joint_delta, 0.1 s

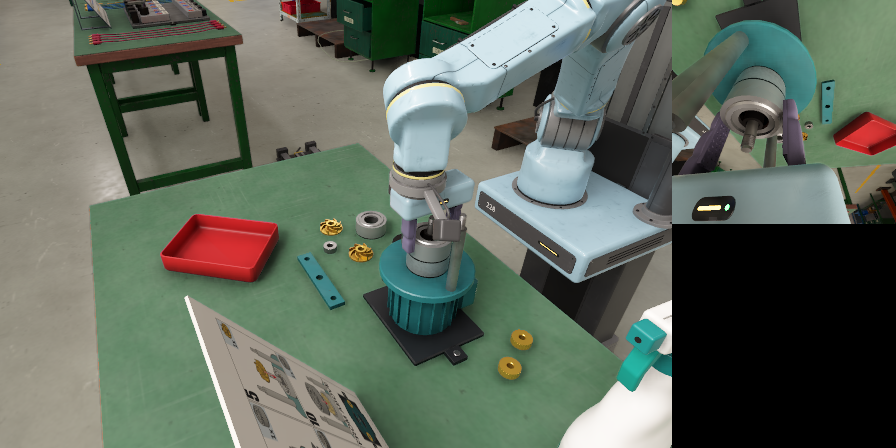R joints -43 42 -38 75 2 86 69, 606 225 981, -1 0 -100, 100 1 -1, 58. Torso joints 452. Camera 901 626 1364, -33 -74 -58, -90 43 -2

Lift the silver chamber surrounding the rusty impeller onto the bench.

R502496499489490516497491
